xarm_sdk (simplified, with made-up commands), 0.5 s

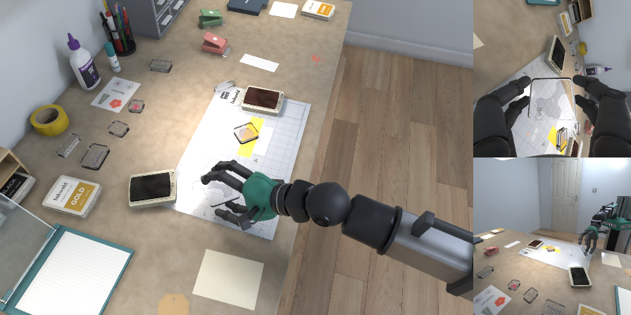R 751 515 81, 69 52 -51, 56 7 82, 64, tips 18 -40 146, 18 40 146, -18 43 147, -18 -45 147. Camera 416 642 714, 52 -26 -82, -45 -89 0
arm.set_servo_cartesian([751.3, 515.3, 80.8, 121.7, -14.3, 118.6])
arm.set_gripper_position(429)
arm.move_thumb(18.4, -40.0, 146.3)
arm.move_index(18.4, 39.7, 146.1)
arm.move_middle(-18.4, 43.0, 146.7)
arm.move_ring(-18.4, -44.6, 146.9)

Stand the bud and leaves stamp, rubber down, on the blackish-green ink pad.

arm.set_servo_cartesian([742.2, 515.3, 80.8, 122.5, 18.8, 112.6])
arm.set_gripper_position(432)
arm.move_thumb(18.4, -40.2, 146.3)
arm.move_index(18.4, 40.0, 146.2)
arm.move_middle(-18.4, 27.1, 145.7)
arm.move_ring(-18.4, -24.4, 144.8)
